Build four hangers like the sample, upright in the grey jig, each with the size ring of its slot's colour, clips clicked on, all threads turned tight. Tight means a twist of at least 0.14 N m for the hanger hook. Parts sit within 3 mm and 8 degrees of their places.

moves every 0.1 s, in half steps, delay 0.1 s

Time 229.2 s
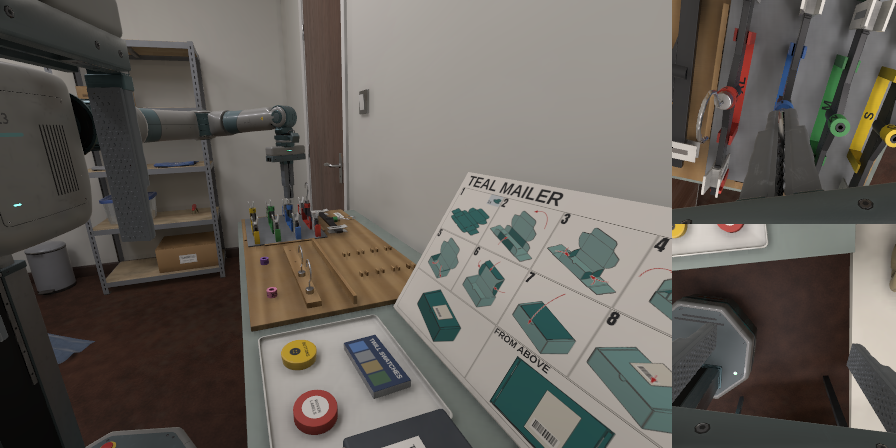C517 R459521297500600500506500400128e393431248 L457558525500600500423500436003e377494553

L498498498500586500500
L498498498500618500500
L498498498500630500500e504496499
L498498498500634500500
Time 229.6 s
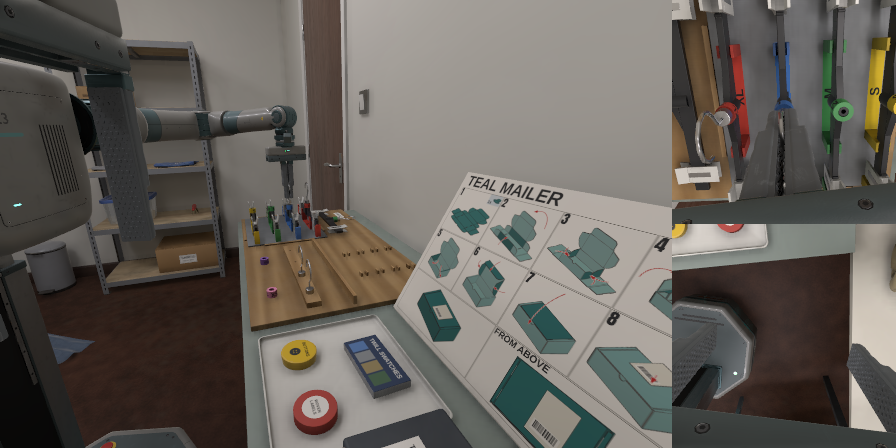C517 R459521297500600500506500400128e393431248 L457558525500600500405500469003e377494553

L500498498500634498500
L498498498500634498500
L500498498500634498500
L498498500500634500500
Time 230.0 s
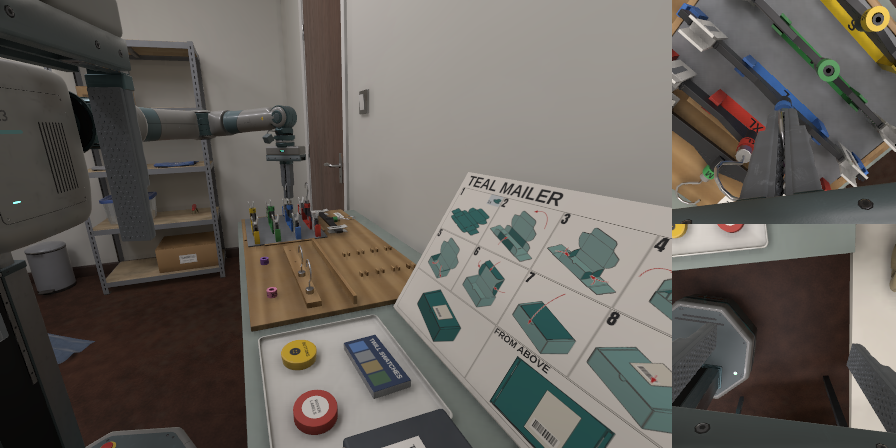C517 R459521297500600500506500400128e393430248 L457558525500600500410500544003e377494553

L500498500500636500500
Re502500502 L500498498500636498500e502496500
L500498498500636498500
L500498498500634498500
